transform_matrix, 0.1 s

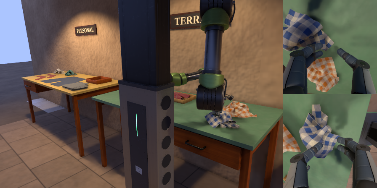R 387 -116 896, 16 1 -99, -98 -9 -16, 37, tips 0 -28 146, 12 26 146, -12 27 147. L 496 26 891, -4 -15 -99, 29 94 -16, 37, tips 0 28 145, 12 -26 147, -12 -26 147. Base. Camera -762 -663 1355, 66 70 -26, 72 -69 -4
right matrix: 0.096 -0.982 0.161 0.387 -0.995 -0.095 0.013 -0.116 0.003 -0.161 -0.987 0.896; gripper: 0.037; thumb: 0.000 -0.028 0.146; index: 0.012 0.026 0.146; middle: -0.012 0.027 0.147
left matrix: -0.956 0.291 -0.040 0.496 0.294 0.944 -0.153 0.026 -0.006 -0.158 -0.987 0.891; gripper: 0.037; thumb: 0.000 0.028 0.145; index: 0.012 -0.026 0.147; middle: -0.012 -0.026 0.147
base: 0.000 0.000 0.000

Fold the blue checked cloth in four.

right matrix: 0.121 -0.937 0.328 0.392 -0.993 -0.116 0.037 -0.102 0.004 -0.330 -0.944 0.877; gripper: 0.036; thumb: 0.000 -0.027 0.145; middle: -0.012 0.027 0.146
left matrix: -0.968 0.237 -0.082 0.496 0.251 0.915 -0.316 0.003 0.000 -0.326 -0.945 0.872; thumb: 0.000 0.028 0.146
